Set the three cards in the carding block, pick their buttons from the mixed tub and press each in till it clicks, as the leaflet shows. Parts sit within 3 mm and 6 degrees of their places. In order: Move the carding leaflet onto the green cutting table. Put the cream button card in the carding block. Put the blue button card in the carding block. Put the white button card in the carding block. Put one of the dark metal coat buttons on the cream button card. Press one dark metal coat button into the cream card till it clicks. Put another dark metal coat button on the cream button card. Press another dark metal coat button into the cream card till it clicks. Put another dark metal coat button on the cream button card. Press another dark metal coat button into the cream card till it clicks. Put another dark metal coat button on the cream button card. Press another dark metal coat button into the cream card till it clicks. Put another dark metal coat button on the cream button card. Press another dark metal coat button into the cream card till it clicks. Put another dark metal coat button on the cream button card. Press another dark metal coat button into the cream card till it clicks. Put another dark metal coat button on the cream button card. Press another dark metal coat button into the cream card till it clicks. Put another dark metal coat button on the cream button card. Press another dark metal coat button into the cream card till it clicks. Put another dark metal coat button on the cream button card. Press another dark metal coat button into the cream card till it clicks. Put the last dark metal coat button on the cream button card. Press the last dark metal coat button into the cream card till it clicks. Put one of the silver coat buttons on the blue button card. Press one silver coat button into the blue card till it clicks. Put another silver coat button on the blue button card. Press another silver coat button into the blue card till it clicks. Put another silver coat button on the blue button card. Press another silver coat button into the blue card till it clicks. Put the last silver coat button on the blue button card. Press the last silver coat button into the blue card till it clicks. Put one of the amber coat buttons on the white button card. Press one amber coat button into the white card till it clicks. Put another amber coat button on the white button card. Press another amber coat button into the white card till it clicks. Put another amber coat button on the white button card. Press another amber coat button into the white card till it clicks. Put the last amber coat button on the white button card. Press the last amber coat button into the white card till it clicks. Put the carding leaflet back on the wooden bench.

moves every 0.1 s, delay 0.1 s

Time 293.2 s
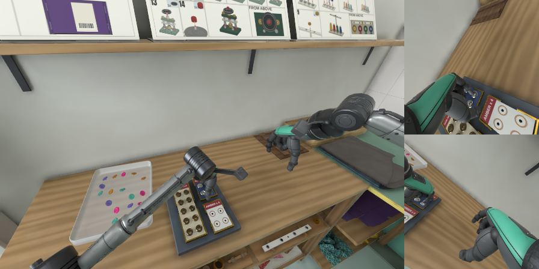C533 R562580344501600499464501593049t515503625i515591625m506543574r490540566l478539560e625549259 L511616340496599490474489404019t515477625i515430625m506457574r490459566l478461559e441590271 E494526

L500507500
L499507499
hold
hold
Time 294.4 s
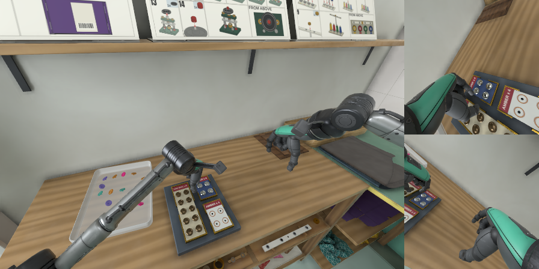C533 R562580344501600499464501593049t515503625i515591625m506543574r490540566l478539560e625549259 L496613344497600492472492404013t515473624i515433625m506457572r490460565l479461558e431590269 E494526

L440499515504502499500m500500499r500500499l500500499
L440499515504502499500
L440500514503501499500r500500499l500500499
L439502514503501499500
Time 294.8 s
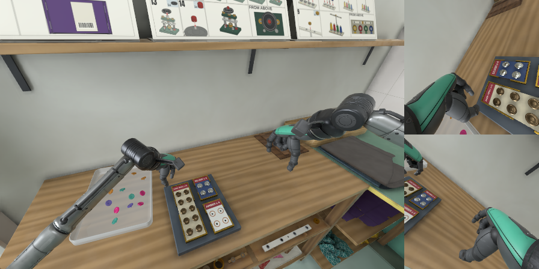C533 R562580344501600499464501593049t515503625i515591625m506543574r490540566l478539560e625549258 L471613351498600497470497405013t515474624i515434625m506457572r490460565l479461558e416588263 E494526

L440504515
L441506516501502500500
L441506516
L440507515500502500500
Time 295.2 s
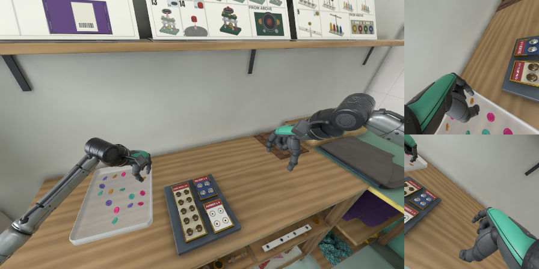C533 R562580344501600499464501593049t515503625i515591625m506543574r490540566l478539560e625549259 L447615357499600500468499405013t515474624i515434625m506457572r490460564l479461558e406585259 E494526

L441507515
L443507514501501500500
L454505512501501500500
L467504508
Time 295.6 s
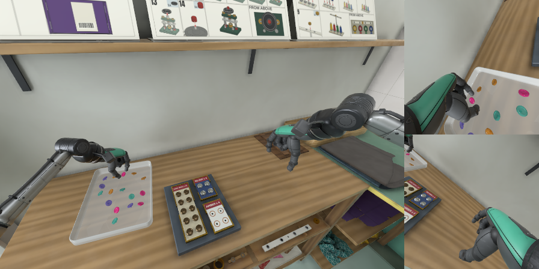C533 R562580344501600499464501593049t515503625i515591625m506543574r490540566l478539560e625549258 L423618363500600499466499406013t515474624i515434625m506457572r490460564l479461558e402580259 E494526

L483501504
hold
L500500500
hold
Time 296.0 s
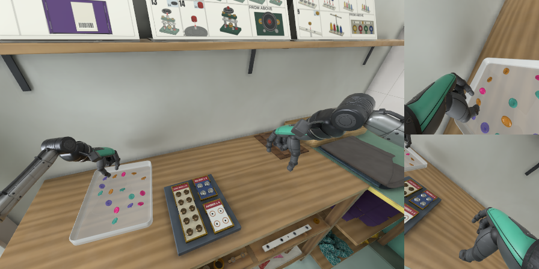C533 R562580344501600499464501593049t515503625i515591625m506543574r490540566l478539560e625549258 L414619365500600500465500406013t515474624i515434625m506457572r490460564l479461558e402578260 E494526

hold
L500505500
L500509500500500501500
L500512500
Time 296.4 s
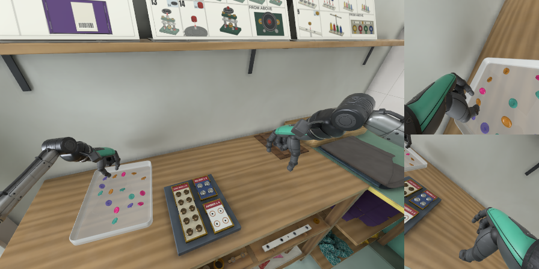C533 R562580344501600499464501593049t515503625i515591625m506543574r490540566l478539560e625549259 L414620366499600500465500406013t515474624i515434625m506457572r490460564l479461558e402579260 E494526

L501512500
L501511500
L500509500
hold
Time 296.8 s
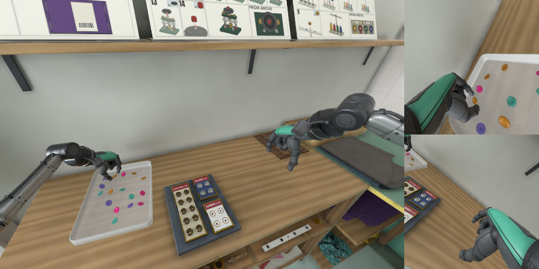C533 R562580344501600499464501593049t515503625i515591625m506543574r490540566l478539560e625549259 L414625366499600500465499406013t515474624i515434625m506457572r490460564l479461558e403580260 E494526

hold
hold
L500500500
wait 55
Lt500498500i500501500m500500499l500500499
Lm500500498r500500499
L500499500l500499499
Lt500499500i500502500r500499499
Lt500499500r500499499
Lt500499500
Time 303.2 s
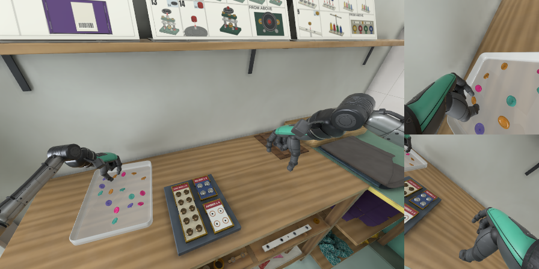C533 R562580344501600499464501593049t515503625i515591625m506543574r490540566l478539560e625549259 L414626366499600500465499406010t515472624i515436625m507457570r490459562l478460557e403580260 E494526

Lt500500501m500500504r500501504l500501503
Lt500497501i500503501r500501504
Lt500496500
Li500502499l501500500
Lt500495499i500504499m500499498r500500498l501500498
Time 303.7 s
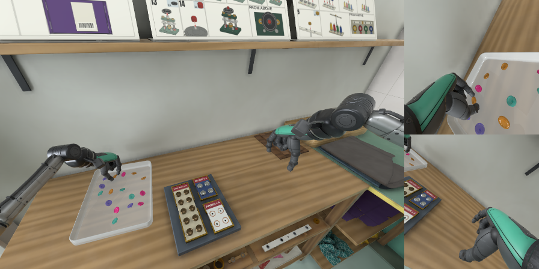C533 R562580344501600499464501593049t515503625i515591625m506543574r490540566l478539560e625549259 L414626366499600500465499406008t515470625i515437626m507457574r490460566l478461559e403580260 E494526

Lt500495499i500505499m500500497r500500497
Ll500500498
Lm500500498r500499498l500499498
hold
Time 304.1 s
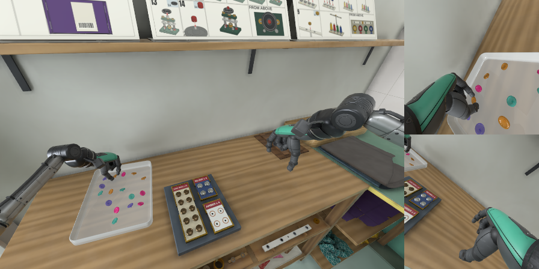C533 R562580344501600499464501593049t515503625i515591625m506543574r490540566l478539560e625549259 L414626366499600500465499406006t515469625i515438626m507457571r490460564l479461557e403580260 E494526

Lt500496499i500503499
Lt500497499
L500497499l500501501
L500492499m500500501r500500501
L503485499t501496499i501504499
L507479497t501495499m499500500
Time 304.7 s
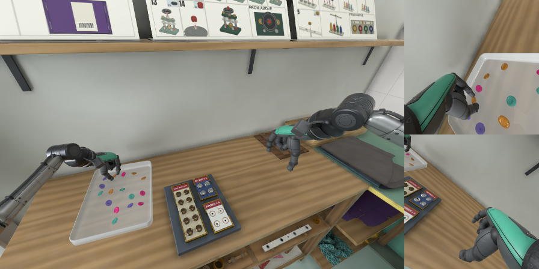C533 R562580344501600499464501593049t515503625i515591625m506543574r490540566l478539560e625549258 L414625365498600500465499406007t515469624i515438626m507456571r490459563l479461557e403580260 E494526

L519478492m500500499r500500499
L535483485499499500500l500499499
L550490478m500500499
L557493475500499500500
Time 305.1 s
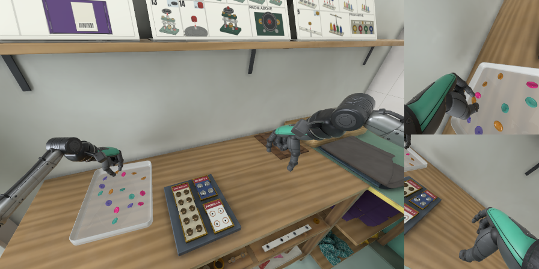C533 R562580344501600499464501593049t515503625i515591625m506543574r490540566l478539560e625549259 L421617362498600500466499406006t515468624i516438626m507456571r490459563l478461557e401580258 E494526

L560494474500498500500
L561495474e508510497
L561496474499498500500
L561496474
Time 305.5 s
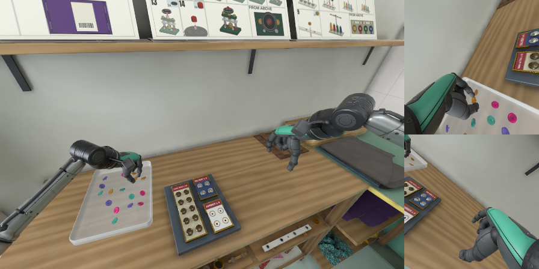C533 R562580344501600499464501593049t515503625i515591625m506543574r490540566l478539560e625549259 L445614352498600500468500405006t515468624i516438626m506456570r490459562l478460556e403585254 E494526

L561497474499499500500
L560500473500499500500
L561502473500498500500
L561502474
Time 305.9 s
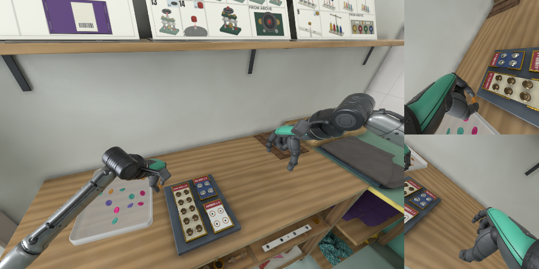C533 R562580344501600499464501593049t515503625i515591625m506543574r490540566l478539560e625549259 L470613341498600500470499405006t515468624i516438626m506456570r490459562l478460556e411590256 E494526

L561502474499499499500
L561502474
L557504475500499500500
L551505478
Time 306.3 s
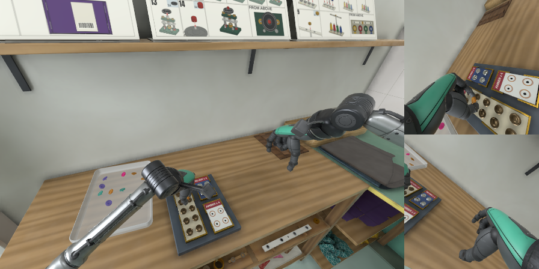C533 R562580344501600499464501593049t515503625i515591625m506543574r490540566l478539560e625549259 L495614330499600500472499404006t515468624i516438626m506456570r490459562l478460556e424596259 E494526

L539508483500499500500
L523510490
L510511495
L503508498
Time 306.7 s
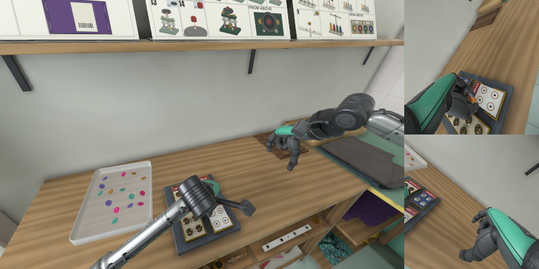C533 R562580344501600499464501593049t515503625i515591625m506543574r490540566l478539560e624549259 L511617323498600500473500404006t515468624i516438626m506456570r490459562l478460556e435598260 E494526

L500504500
hold
hold
L500500500
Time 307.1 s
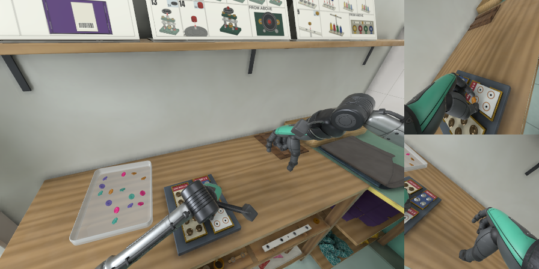C533 R562580344501600499464501593049t515503625i515591625m506543574r490540566l478539560e625549259 L512619323499600500473500404006t515468624i516438626m506456570r490459562l478460556e436599259 E494526

hold
hold
L500500501
L500500502
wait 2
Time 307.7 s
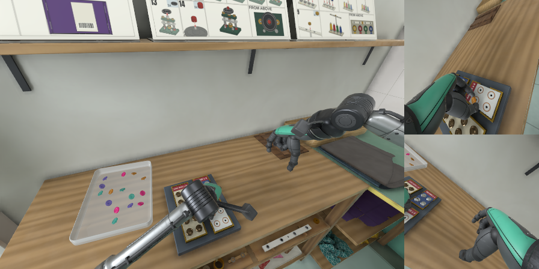C533 R562580344501600499464501593049t515503625i515591625m506543574r490540566l478539560e625549259 L512619323499600500473500404006t515469624i516439626m506456570r490459562l478460556e436599259 E494526

L500500500
hold
Lt500498500i500502500
Lt500501500i500501500
Li500499500
L500500500t500501500i500498500
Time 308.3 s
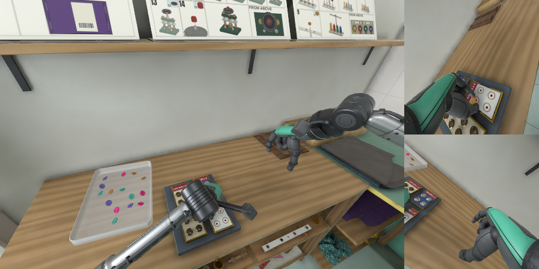C533 R562580344501600499464501593049t515503625i515591625m506543574r490540566l478539560e625549259 L512619323499600500473500404008t515470625i516439626m506456570r490459562l478460556e436599259 E494526

Lt500502500i499497500
Lt500503500i499496500
Lt500505500i499493500m500500502r500500501l500500501
Lt500503500r500500502l500500502
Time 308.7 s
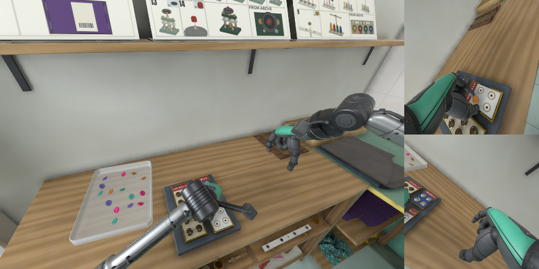C533 R562580344501600499464501593049t515503625i515591625m506543574r490540566l478539560e625549259 L512619323499600500473500404012t515472625i515436626m506456570r490459562l478460556e436599259 E494526

Lt500501500i500494500m500500502l501501503
Li500497499m500500502r500500502
hold
Li499501500m500500502r500501501
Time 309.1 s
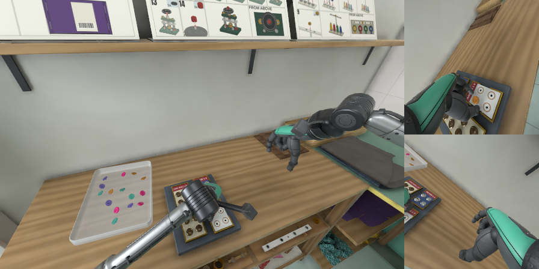C533 R562580344501600499464501593049t515503625i515591625m506543574r490540566l478539560e625549259 L512619323499600500473500404016t515474625i515430625m506456573r490459565l479461559e436599259 E494526

Li499502501r500501501
hold
Li500502500
L500497498499500501500t500502499i500500499
L499492496498500501500t500502500i501499499e501497506
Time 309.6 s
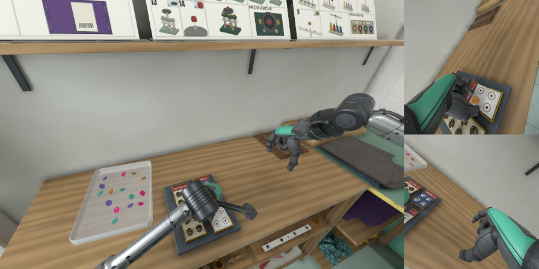C533 R562580344501600499464501593049t515503625i515591625m506543574r490540566l478539560e625549259 L512619323499600500473500404016t515474625i515431626m506456574r491460566l479461559e436599259 E494526

L499490492495499501500e502496507
L498493487491499502500i500499500e502495508
L499497488491500502500e500494508
L499503493495500501500e496494506
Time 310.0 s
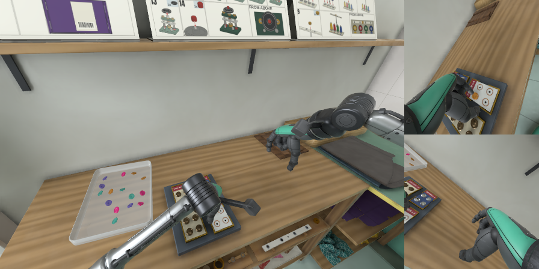C533 R562580344501600499464501593049t515503625i515591625m506543574r490540566l478539560e625549259 L512616319497600492474491404018t515476625i515430625m506456574r491460566l479461559e436597262 E494526

L499507498e495497503
L499507500
L500506500
hold
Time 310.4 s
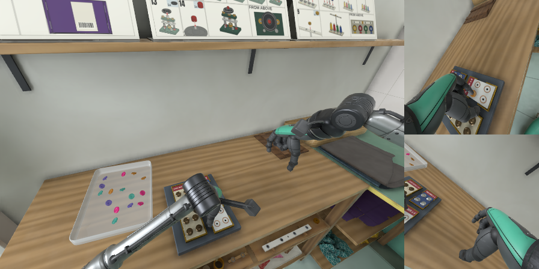C533 R562580344501600499464501593049t515503625i515591625m506543574r490540566l478539560e625549259 L512617318496599490474489404018t515476625i515432625m506456574r491460566l479461559e435596263 E494526

L499505499
Li499498501
Li499497502
L499502499t501496500i500502501
L499496500t500494499i500501500m500500499r500499499
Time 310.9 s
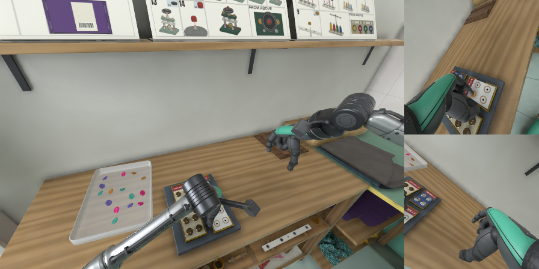C533 R562580344501600499464501593049t515503625i515591625m506543574r490540566l478539560e625549259 L512617319497599490474490404017t515476625i515432625m506456574r491460566l479461559e435596263 E494526

L492491505499503500500t500493499i500503499m500500497r500499498l500500498
L481486513501509499500t500499500i500501500m500501500r499500500l500500501
L466488521502516499500m500500501l500500501
L453493529503522498500
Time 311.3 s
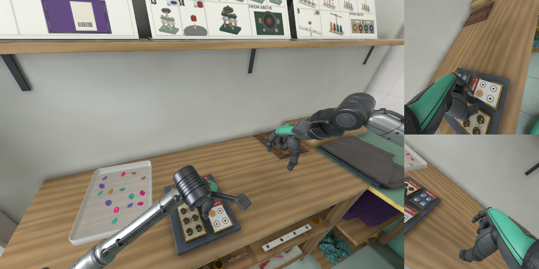C533 R562580344501600499464501593049t515503625i515591625m506543574r490540566l478539560e624549258 L507614322496599490466490406011t515471624i515434625m506457573r490460565l479461559e432594264 E494526

L445498533503525497500r500500501
L443499535503526497500
L443499535504526497500
L444499535504526497500
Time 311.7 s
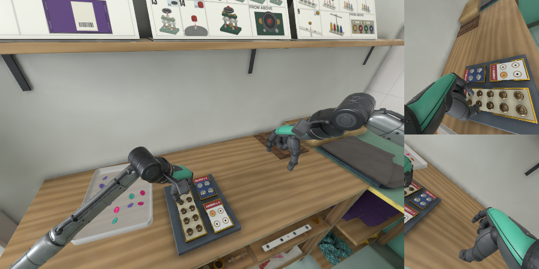C533 R562580344501600499464501593049t515503625i515591625m506543574r490540566l478539560e625549258 L485613335496600495436494423012t515472624i515433626m506456574r490460566l479461560e416589262 E494526

L444501534506526499500
L444503533509526501500
L444505532511526503500
L445507532513526504500
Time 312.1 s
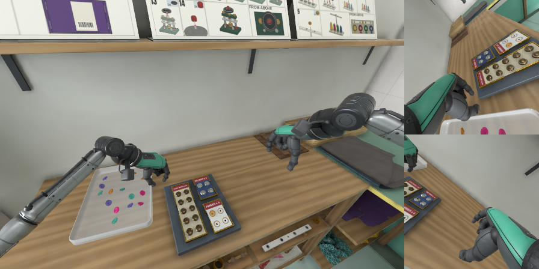C533 R562580344501600499464501593049t515503625i515591625m506543574r490540566l478539560e625549258 L462614350497600506413500451013t515472624i515433626m506456574r490460566l479461560e407582263 E494526

L445508532515526504500
L445509532515526505500
L451507529514524505500
L462506523511519504500
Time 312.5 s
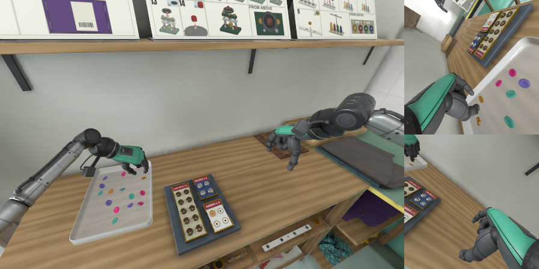C533 R562580344501600499464501593049t515503625i515591625m506543574r490540566l478539560e625549259 L440617364497597526401501486013t515472624i515433626m506456574r490460566l479461560e407576268 E494526

L476504514507512503500
hold
L498500501
hold
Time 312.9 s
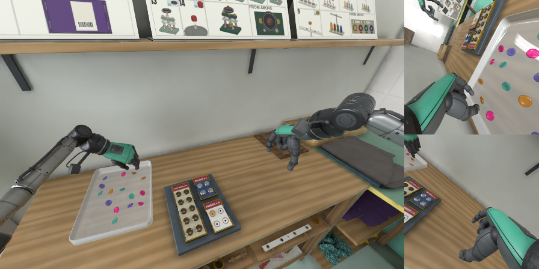C533 R562580344501600499464501593049t515503625i515591625m506543574r490540566l478539560e625549258 L431618369499594534400499501013t515472624i515433626m506456574r490460566l479461560e410571274 E494526

hold
L500505500501500500500
L500511500
L500514500
L500513500
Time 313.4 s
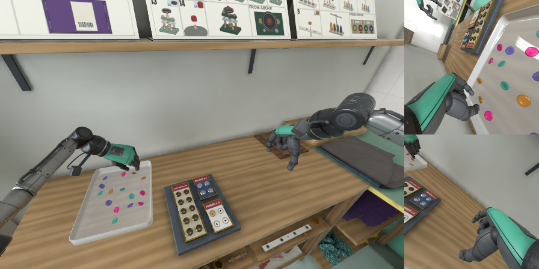C533 R562580344501600499464501593049t515503625i515591625m506543574r490540566l478539560e625549258 L431620369499594535400498500013t515472624i515433626m506456574r490460566l479461560e410572273 E494526

L500511500
L500509500
L500505500
hold
